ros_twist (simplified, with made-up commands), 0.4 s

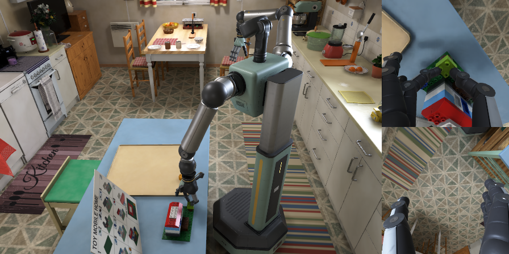R 528 -389 394, 0 0 -100, 0 100 0, 126, tips 0 -75 145, 23 74 147, 0 74 147, -23 74 147. L -55 603 64, -1 -2 -100, -100 2 1, 14, tips 0 16 144, 23 -79 145, 0 -15 146, -23 -79 145. Base. Camera -769 1164 1112, 64 -52 -56, -65 -76 -3

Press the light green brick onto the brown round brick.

right_twist: {linear: {x: 0.000, y: -0.001, z: -0.001}, angular: {x: 0.00, y: 0.00, z: 0.00}}
right_gripper: {position: 0.126}
right_thumb: {thumb_x: 0.000, thumb_y: 0.000, thumb_z: 0.000}
right_index: {index_x: 0.000, index_y: 0.000, index_z: 0.000}
right_middle: {middle_x: 0.000, middle_y: 0.000, middle_z: 0.000}
right_ring: {ring_x: 0.000, ring_y: 0.000, ring_z: 0.000}
left_twist: {linear: {x: 0.000, y: 0.000, z: 0.010}, angular: {x: 0.00, y: 0.00, z: 0.00}}
left_gripper: {position: 0.023}
left_thumb: {thumb_x: 0.000, thumb_y: 0.040, thumb_z: 0.011}
left_index: {index_x: 0.000, index_y: -0.049, index_z: -0.031}
left_middle: {middle_x: 0.000, middle_y: -0.052, middle_z: 0.017}
left_ring: {ring_x: 0.000, ring_y: -0.050, ring_z: -0.031}
cmd_vel: {linear: {x: 0.000, y: 0.000}, angular: {z: 0.000}}
